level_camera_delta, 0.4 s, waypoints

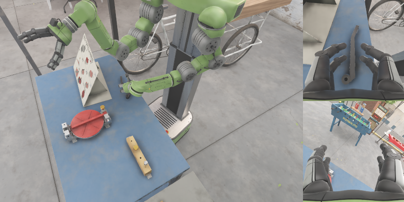R -427 450 579, -68 36 -64, -72 -46 52, 126, tips 18 -74 147, 18 74 147, -18 74 147, -18 -74 147. L -141 914 842, -37 64 68, 88 0 48, 33, tips 19 25 146, 18 -25 146, -18 -25 147, -18 25 146. Base. Camera 1768, 3 79 61, 100 -4 0

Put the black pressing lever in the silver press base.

R500500500t500500500i500500500m500500500r500500500 L485524524500500500500t500500500i500500500m500500499r500500500 B500500500
